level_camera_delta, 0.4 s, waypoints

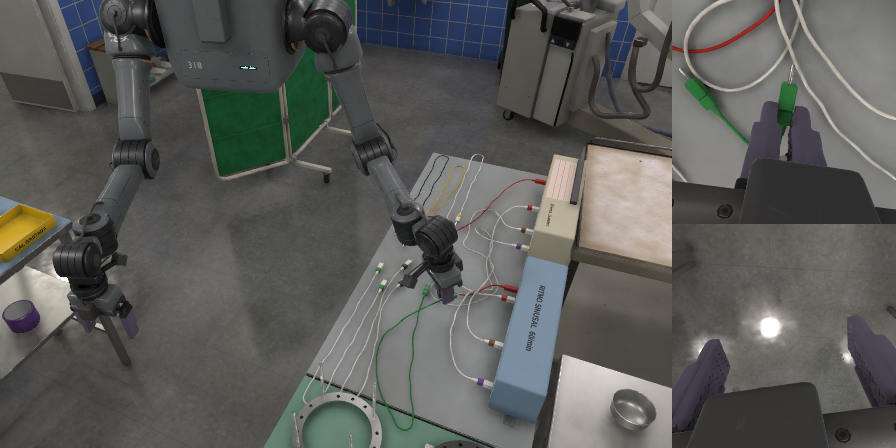R -523 895 725, 0 100 0, -98 0 19, 94. L 231 929 829, 21 97 8, 37 0 -93, 11. Base. Camera 996, -2 65 76, 100 3 0

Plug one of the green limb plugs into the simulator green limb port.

L518493425500552500489 B500500500
